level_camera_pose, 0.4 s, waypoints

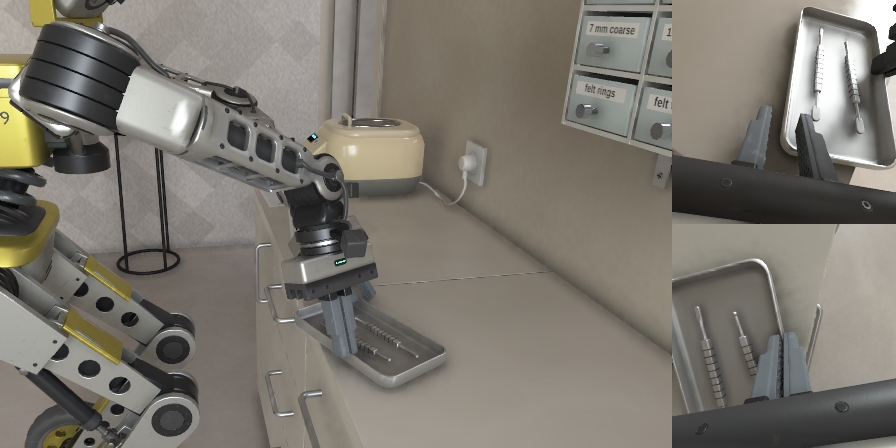R 25 391 637, 22 94 -26, -78 1 -63, 3. L 48 393 781, 50 61 -62, -78 0 -62, 24. Camera 415, 1 34 94, 100 -4 0
R506598409522594474422501437003 L512598445550561438422500438024

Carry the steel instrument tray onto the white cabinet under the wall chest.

R506598409522594473422501438000 L512593449
